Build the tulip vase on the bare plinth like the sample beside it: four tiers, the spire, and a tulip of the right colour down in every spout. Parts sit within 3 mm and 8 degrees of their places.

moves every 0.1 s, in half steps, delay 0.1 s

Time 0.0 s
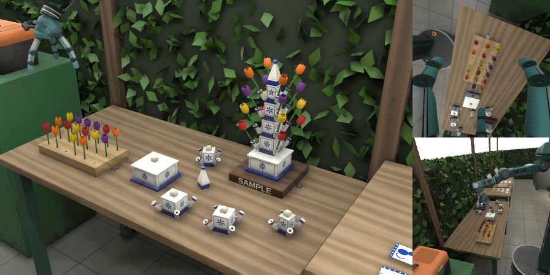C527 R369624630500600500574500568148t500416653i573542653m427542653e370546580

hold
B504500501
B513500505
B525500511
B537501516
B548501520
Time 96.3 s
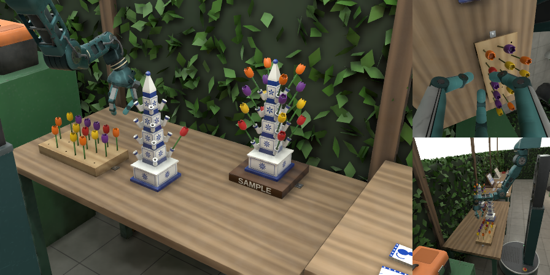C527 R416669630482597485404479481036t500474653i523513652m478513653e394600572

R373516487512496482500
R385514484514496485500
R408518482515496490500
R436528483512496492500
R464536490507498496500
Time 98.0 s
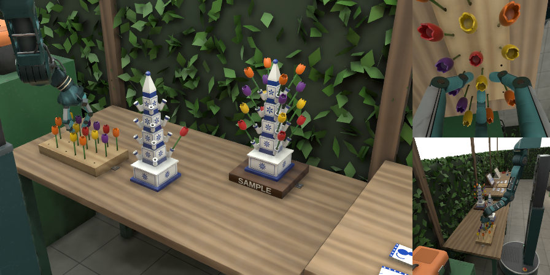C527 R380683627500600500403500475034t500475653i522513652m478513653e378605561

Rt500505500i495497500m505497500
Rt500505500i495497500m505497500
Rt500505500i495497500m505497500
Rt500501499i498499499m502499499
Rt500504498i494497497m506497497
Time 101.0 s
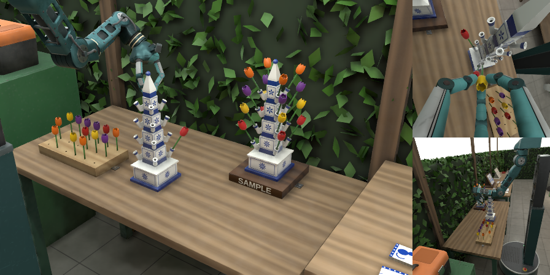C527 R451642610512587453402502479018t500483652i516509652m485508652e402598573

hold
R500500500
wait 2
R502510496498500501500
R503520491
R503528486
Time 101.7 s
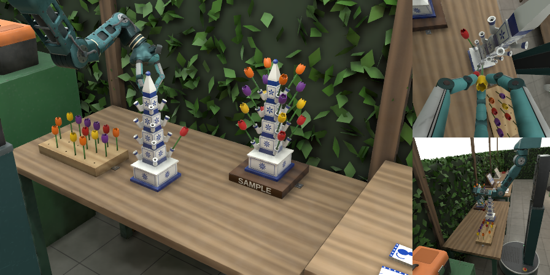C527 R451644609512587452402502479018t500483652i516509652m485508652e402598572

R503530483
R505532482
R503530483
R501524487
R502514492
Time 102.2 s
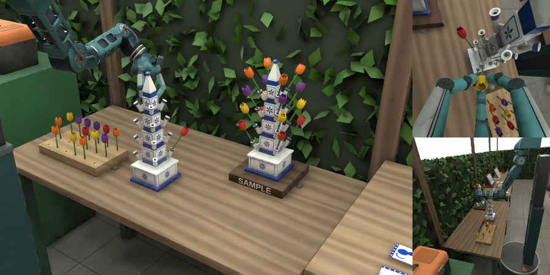C527 R452652605512587452402502479018t500483652i516509652m485508652e401600569

hold
R499502498
Ri490493495m510493494
R500500500
hold
hold
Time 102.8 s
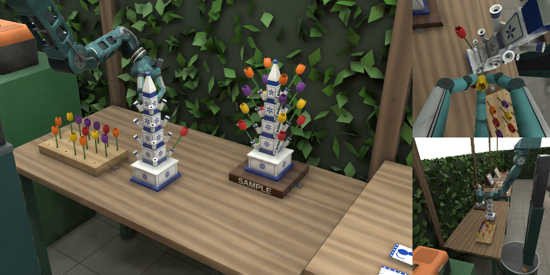C527 R452653604512587452402502479019t500483652i516509652m485508652e401601568

Rt500504499i495497498m505496498
Rt500499500i499500500m500500501
Ri501500500m499500500
Rt500498500i501501500m499501500
Ri502501499m498501499
Rt500497499i502501499m498501499
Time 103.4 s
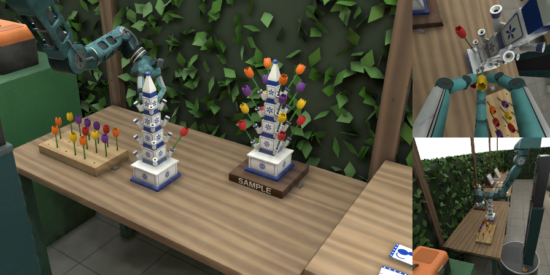C527 R452653604512587452402502479022t500481652i518510653m484509653e401601568

Rt500495500i505503500m495503500
Rt500495500i503502500
hold
Ri501500500
R499494503
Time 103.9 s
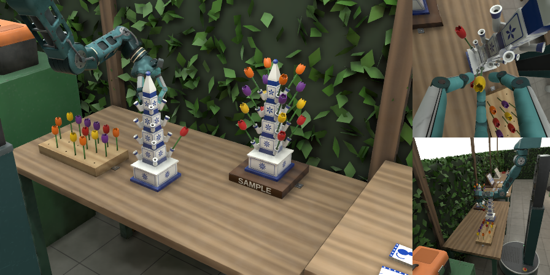C527 R452653604512587452402502479033t500475652i521512652m479512653e401601568

R498486511
R493476522
R484470530501498502500
R465480541503492505500
R438502547506486508500
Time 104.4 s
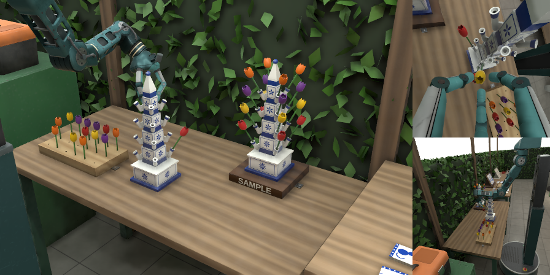C527 R451648609512587453402501478033t500475652i522513652m479512653e401599571

R416518554508478509500
R399528558512472511500
R390534562515470512500
R387536562518470512500
R386536560519470514500
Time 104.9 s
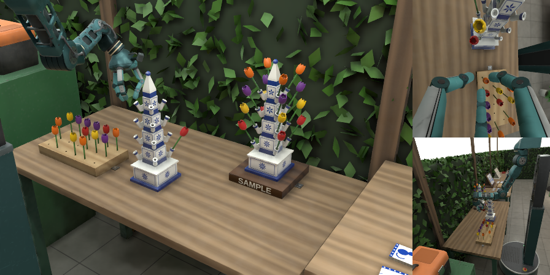C527 R428653624513592463409496458033t500475652i522513652m478512653e393600572

R387536557517470515500
R386538556517468515500
R386538553517468515500
R384538550517468515500
R381538549520468515500
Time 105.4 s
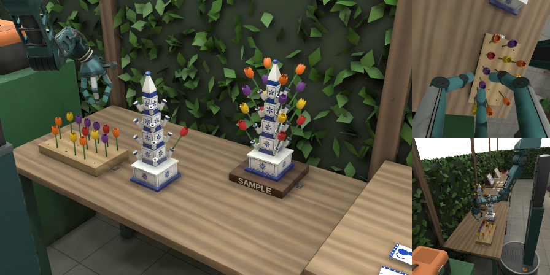C527 R398663639510598481426495433033t500475652i522513652m478512653e383600573

R391538545520472515500
R403538539518474512500
R428540532514480510500
R457544519509488506500
R481542508505494504500
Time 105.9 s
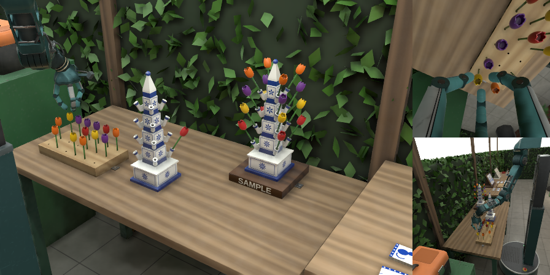C527 R370674651502600498445499416033t500475652i522513652m478512653e375597576

R495536503
R501526502
R503514501
R502506499
hold
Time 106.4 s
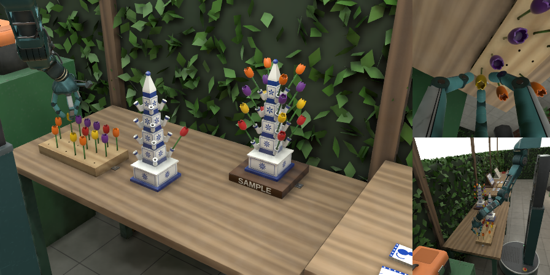C527 R368682652500600500448500415033t500475652i522513652m478512653e373595580

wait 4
Rt500505500i497498500m505497499
R500502500
Rt500505500i497498500m505497500
Rt500505500i496498500m504498500
Rt500505500m504498500
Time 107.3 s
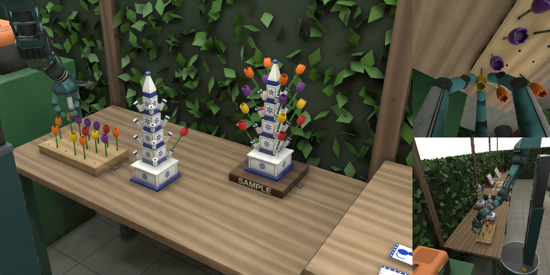C527 R368683652500600500448500415025t500480652i519511652m483510652e373594580

Rt500505500i496498500m504498500
Rt500502499i497499499m503498499
Rt500505497i493496496m507496496
R500500500t500508495i489494494m511494493
Rm511494494
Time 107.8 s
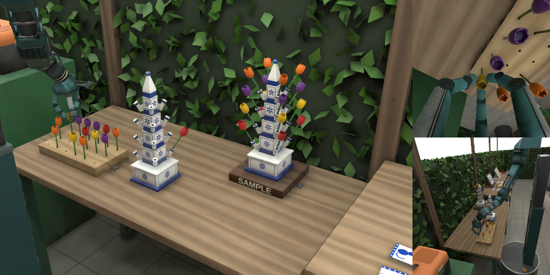C527 R368682652500600500448500415020t500483653i517510652m485509653e373594580

R500496500
R500490500t500507497
R500478500
R500462500
R507452500
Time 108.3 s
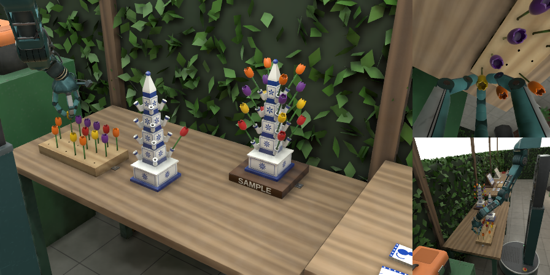C527 R368680652500600500448500415019t500483652i517510652m485508652e373595579

R518450502498504501500
R543456507497510502500
R574462510494516502500
R602470508491522504500
R616474504489526505500
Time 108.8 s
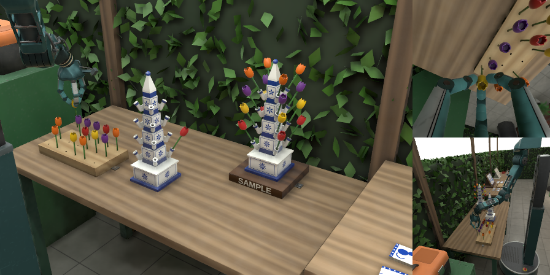C527 R377668653499600498442498419019t500483652i517510652m485508652e378598576

R625476495489526505500
R625480485489524505500
R624482476487524506500
R621482469488524508500
R618484461488524508500
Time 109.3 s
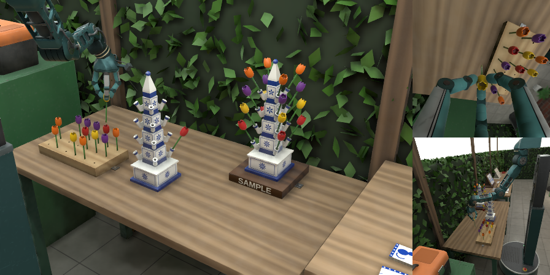C527 R409662651491599489425486435019t500483652i517510652m485508652e392595581

R617482455488524508500
R614480447491522508500
R609480440491522508500
R608478434492522510500
R604474432492520510500
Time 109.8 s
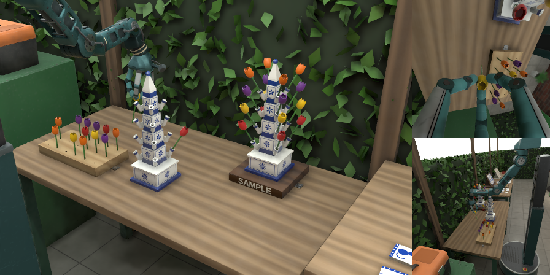C527 R439657638480596483415474454019t500483652i517510652m485508652e408592580

R600472427493520512500
R597470422495520511500
R593470416495520511500
R586466413498518511500
R581466409498518511500
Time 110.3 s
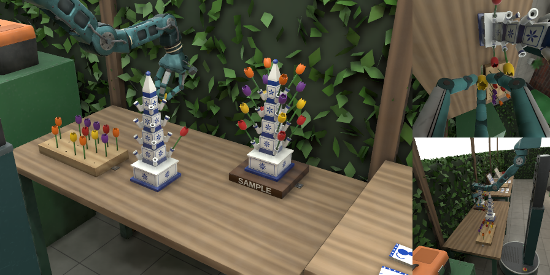C527 R465650617466593483411463472019t500483652i517510652m485508652e424588574

R576466405500516510500
R566468409500516510500
R554474415501514509500
R538482431502510506500
R521494449501506504500
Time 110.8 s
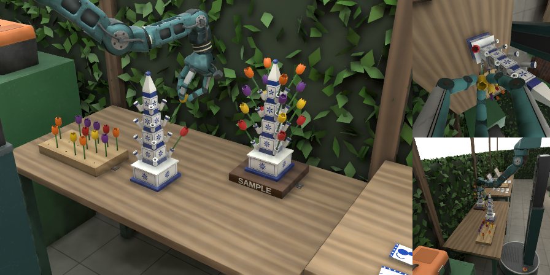C527 R484641594455589490412454486019t500483652i517510652m485508652e438585563

R508502468499504503500
R500508486
R495508496
hold
hold
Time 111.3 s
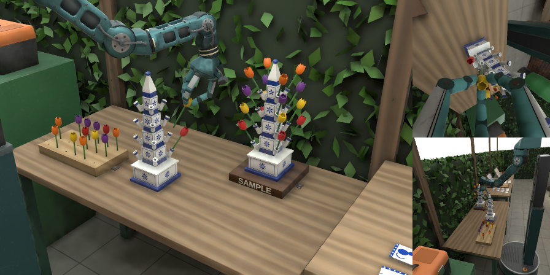C527 R486642586453588491413452488019t500483652i517510652m485508652e439586559

R501500502
hold
hold
R500500500
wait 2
R494510499498500501500
R490520500496498501500
R484528498
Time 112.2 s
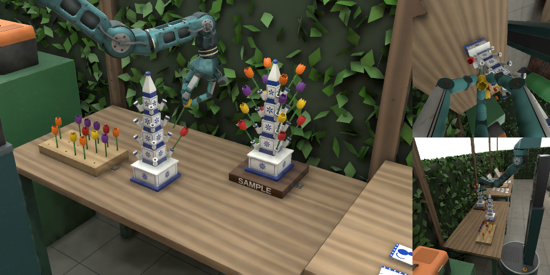C527 R486642586453588491413452489019t500483652i517510652m485508652e439586559

R482530498
R482532498
R482530498
R486522497
R492514498
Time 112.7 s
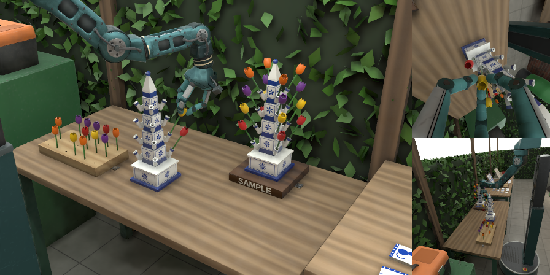C527 R481650585453587489413452489019t500483652i517510652m485508652e435589559

R497506499
hold
hold
R500500500
hold
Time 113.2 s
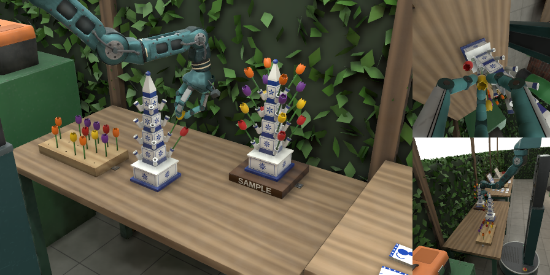C527 R480652585453587489413452489019t500483652i517510652m485508652e434590558

hold
Rt500503499i495497498m505498498
Rt500499500i499500500m501500500
Ri501500500m499500500
Rt500499500i501501500m499501500
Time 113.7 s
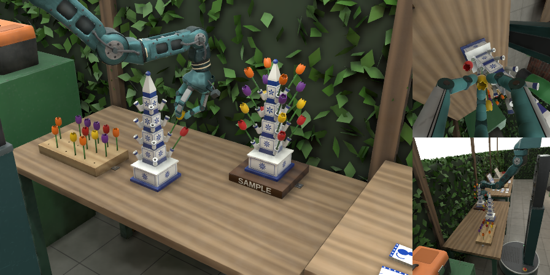C527 R480652585453587489413452489020t500482652i517510652m485509652e434590558

Rt500498500i502501500m498501500
Rt500497500i502501500m498501500
Rt500495500i504502500m495503500
Rt500495500i503502500
Ri502501500
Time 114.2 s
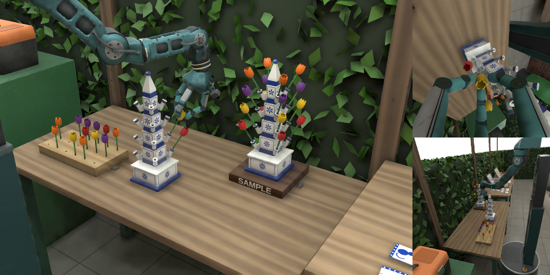C527 R480652585453587489413452489027t500479652i520512652m482511652e434590558

hold
R503496501
R509486503
R516476506
R518468512498496501500
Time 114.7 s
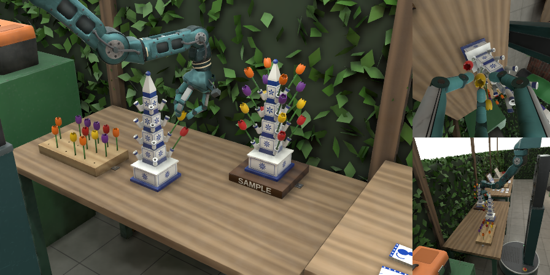C527 R481651585453587489413452489034t500475652i522513652m478512652e435589558

R504472527498490501500
R479486548500482500500
R453504570502474499500
R436520591502468496500
R428530600504466492500
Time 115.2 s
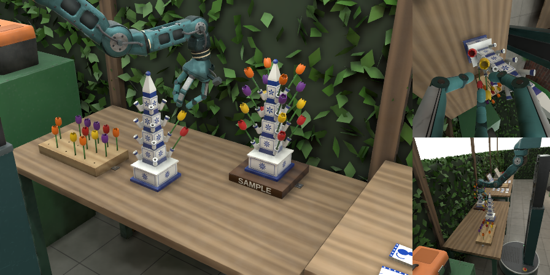C527 R479646595454587483415452478034t500475652i522513652m478512652e435587564

R423538600507468488500
R423542596510470486500
R418544589514472485500
R411544582514474485500
R403544575514476485500
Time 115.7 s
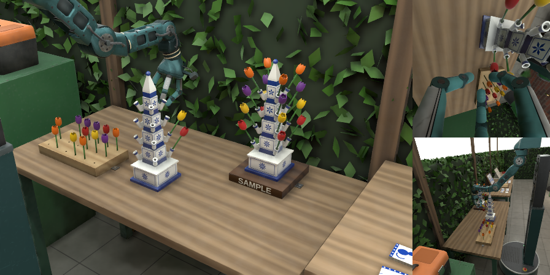C527 R459657621470593478421463451034t500475652i522513652m478512652e420591574

R394542565514478485500
R388538552514480485500
R380534538513482487500
R376528524511484488500
R373522512511484488500
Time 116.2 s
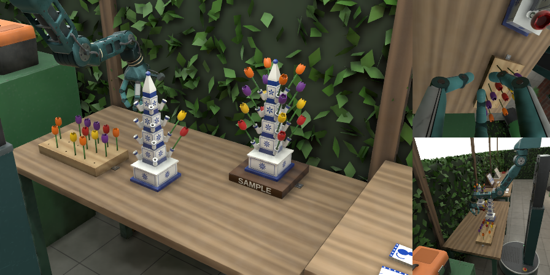C527 R431667637487598485429480432034t500475652i522513652m478512652e401598573

R370518504512484489500
R375516498513486491500
R385516494514486493500
R405520495512488497500
R433528497509492499500
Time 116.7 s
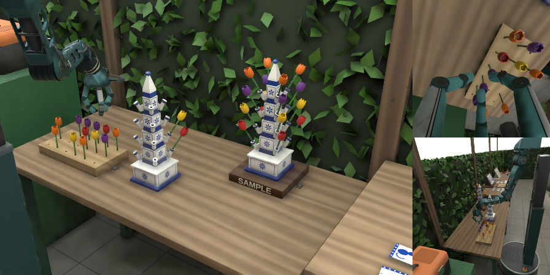C527 R398672638499600495439496421034t500475652i522513652m478512652e386605562

R463538499507496500500
R486544500503498501500
R497536499
R500522500
R501510502
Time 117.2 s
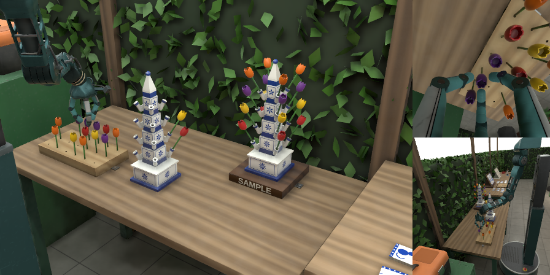C527 R388682638500600500442500419034t500475652i522513652m478512652e383605560

R501504502
hold
hold
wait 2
Rt500505500i496498500m504497500
hold
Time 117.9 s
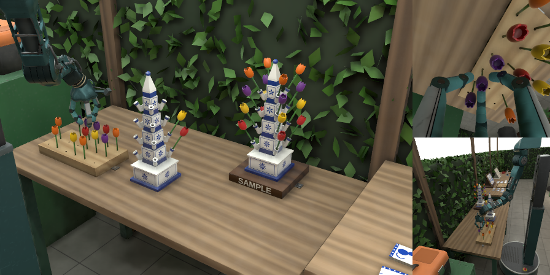C527 R388683638500600500442500419034t500475652i522513652m478512652e383605561

Rt500505500i496498500m504497500
Rt500505500i496498500m505497500
Rt500505500i496498500
Rt500505500i496498500m505497500
Rt500502499i496498498m504498498
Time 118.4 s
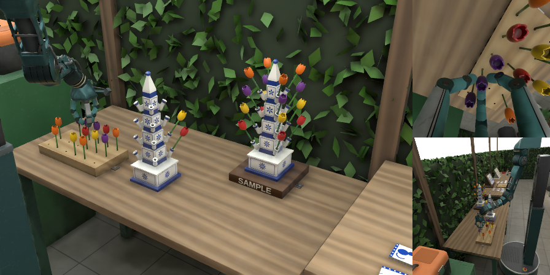C527 R388683638500600500442500419022t500482653i518510653m484509653e383605561

Rt500505497i492496496m508495495
Rt500508495i488493493m512493493
Rm511494494
R500494500
R500484500t500507497
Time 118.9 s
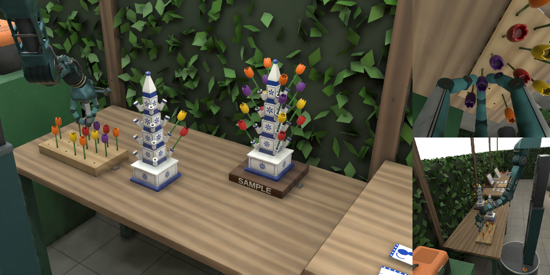C527 R388683638500600500442500419019t500483652i517510652m485509652e383605561

R500468500i490494495
R500446500
R512432504501502497500
R536432510499506496500
R563434511496512491500
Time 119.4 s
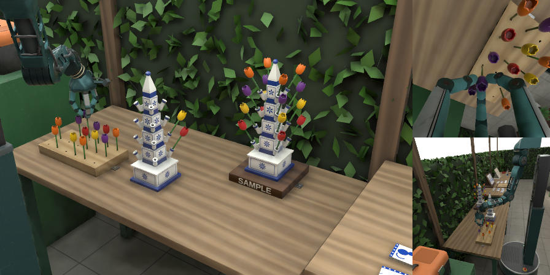C527 R389673638501600500441501419019t500483652i517510652m485509652e383606559

R587436507491518487500
R595436491482522483500
R594434470472524483500
R586430452467524484500
R575428440465526488500
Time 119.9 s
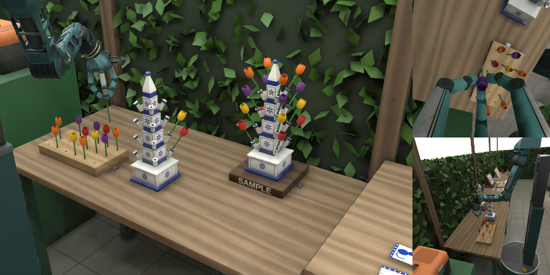C527 R411655636511598487429499430019t500483652i517510652m485509652e387603566

R569426434466526489500
R570422436470526491500
R576426441476526492500
R585432447483526492500
R588444455490522492500
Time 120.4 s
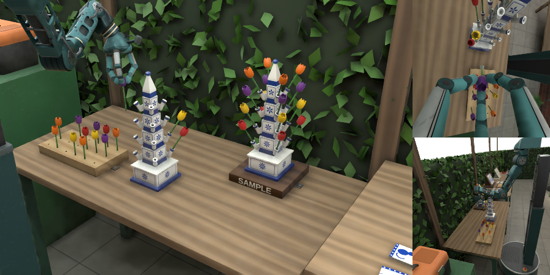C527 R430635619513590458414489450019t500483652i517510652m485509652e394600572

R583462463496516491500
R569480473499510491500
R550496481501506494500
R529506485502504496500
R510510490
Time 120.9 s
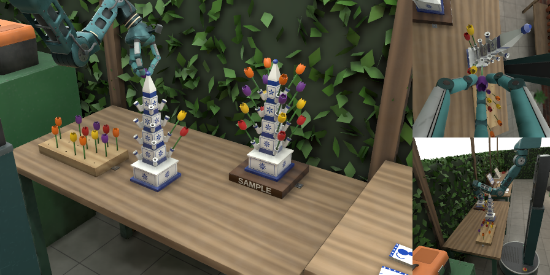C527 R450626610512588454407493463019t500483652i517510652m485509652e403598573

R502508496
R501504497499498498500
hold
hold
hold
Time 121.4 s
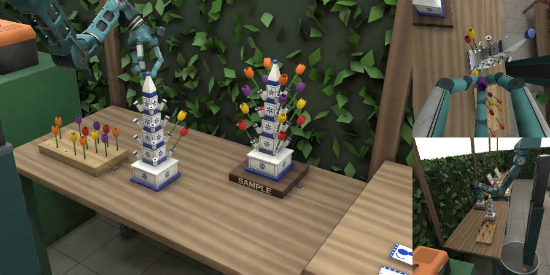C527 R451628608513588454407494463019t500483652i517510652m485509652e403599572

hold
R501510497497502502500
R503520493494502502500
R504526488496502501500
R503530483
R502532482
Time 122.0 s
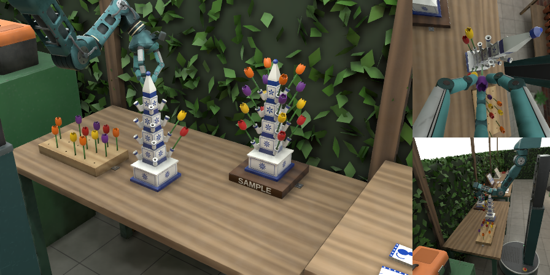C527 R452632607512586451407493465019t500483652i517510652m485509652e403599571

R502532482
R503524486
R502516492
hold
hold
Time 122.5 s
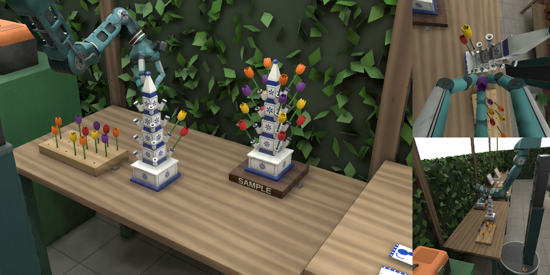C527 R452639603512586451407493464019t500483652i517510652m485509652e402601567

R500500500
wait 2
Rt500503499i494497498m506497498
Rt500499500i499500500m501500500
Ri501500500m499500500
Rt500499500i501501500m499501500
Rt500498500i502501500m498501500
Rt500497500i502501500m498501500
Rt500494500i505503500m494503500
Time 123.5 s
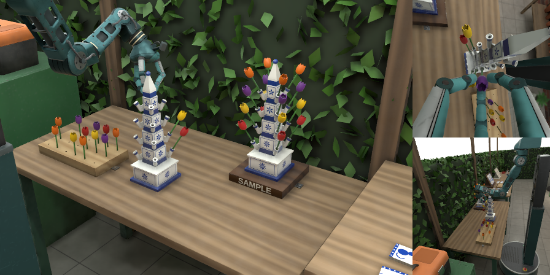C527 R452639603512586451407493464024t500481652i519511653m483510653e402601567

Rt500494500i504502500
hold
hold
R499494503
R498486508
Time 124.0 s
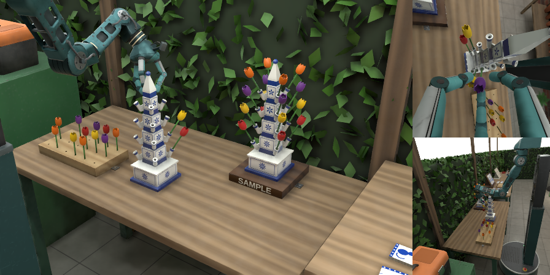C527 R452639603512586451407493464036t500474652i523513653m478513653e402601567

R495476521
R489470529501498502500
R473482538502496503500
R454504546507494503500
R434528552509490503500
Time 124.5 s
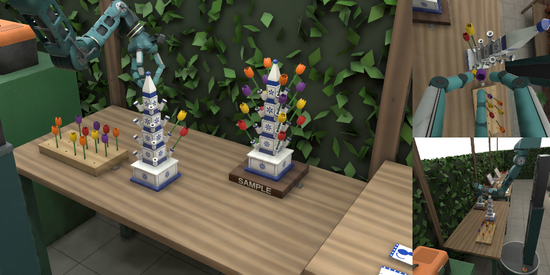C527 R450634609512587452407492463036t500474652i523513653m477513653e402599571

R416544557513486505500
R405554560516486506500
R404558558517486508500
R403560553518484509500
R404560551518484509500
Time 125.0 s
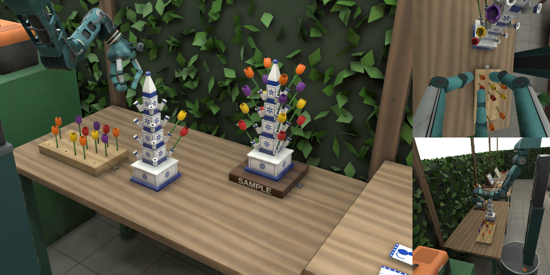C527 R428645624513592464413493452036t500474652i523513653m477513653e393600572

R400560548521484510500
R398558545522484511500
R396558539522482511500
R395558537522482511500
R397556534521484513500
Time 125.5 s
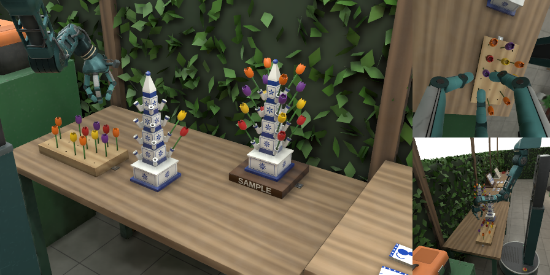C527 R401661638509598483422496438036t500474652i523513653m477513653e384601570

R406552530521484513500
R428552522517488510500
R453554513512492507500
R477550508508496504500
R492542503
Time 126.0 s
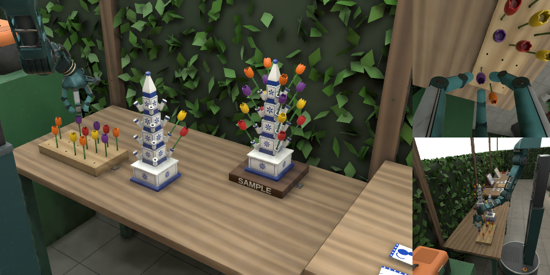C527 R379676645501600499430500428036t500474652i523513653m477513653e378601570

R500530500
R503516501
R501506502500500500500
R500502500
hold
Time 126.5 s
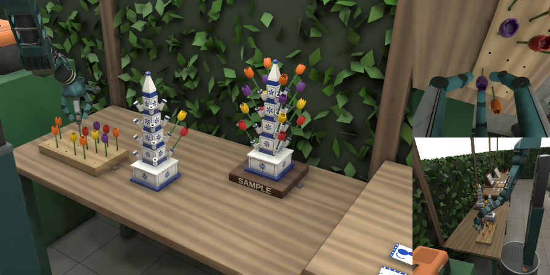C527 R378683645500600500431500428036t500474652i523513653m477513653e377600573

hold
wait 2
Rt500504501i495497500m505497500
hold
Rt500505500i495497500m505497500
Rt500506500i495497500m505497500
